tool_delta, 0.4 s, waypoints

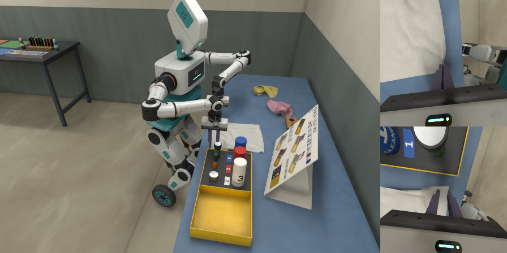R 112 861 1068, 0 100 3, -98 0 19, 24. L 150 874 1315, -1 100 -5, -98 0 19, 2. Base. Camera 888, -1 57 82, 100 1 0

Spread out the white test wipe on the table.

R496497499501502500522 L500500502500500500501 B500500500
